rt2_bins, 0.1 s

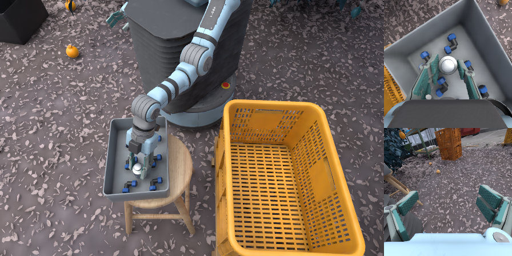R 214 -338 486, 95 13 -29, 6 -97 -23, 120. L 605 350 513, 41 13 -90, 31 -95 1, 41. Camera 700 677 1247, -38 -36 -85, -71 71 1

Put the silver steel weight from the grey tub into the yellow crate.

0 128 128 128 128 128 128 0 123 133 145 127 128 135 189
